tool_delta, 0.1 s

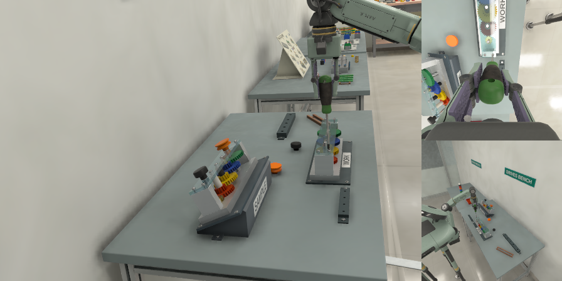R 290 292 1195, 0 100 0, 94 0 -34, 33. Base. Camera 568, -4 32 95, 99 11 0

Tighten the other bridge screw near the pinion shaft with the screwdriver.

R500500502500500472468
